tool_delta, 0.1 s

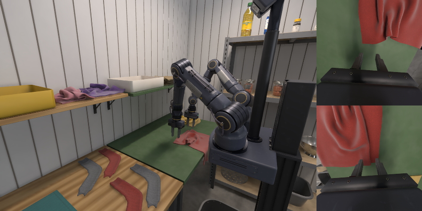R 283 514 1215, -1 100 -1, -82 0 57, 37. L 130 503 1003, -1 100 0, 82 1 -57, 38. Base. Camera 585, 0 27 96, 100 -1 0

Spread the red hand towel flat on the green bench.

R480508506500499500500 L524496515499500500500 B500500500
